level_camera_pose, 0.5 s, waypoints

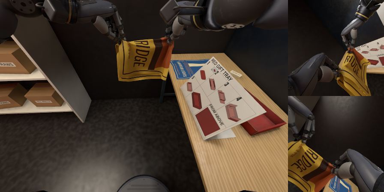R 84 155 395, -12 88 46, -23 -47 85, 0, tips 16 38 125, 21 53 126, 3 51 127, -13 47 122, -28 49 109. L -79 155 388, 36 88 31, -67 47 -57, 0, tips 16 -40 125, 24 -53 127, 4 -52 126, -13 -47 122, -28 -49 109. Base. Head 0 49. Camera 1442, 0 75 66, 100 0 0
R521539349488588546477453585000t500500500i500500500m500500500r500500500l500500500 L480539347536588531433547443000t500500500i500500500m500500500r500500500l500500500 B500500500 E500500

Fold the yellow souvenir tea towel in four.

R521540350488588545477453585000t503532484i498481492m501489494r500501500l500501500 L480539348536588530433547442000t503468484i495520491m501509495 B615500499 E500501
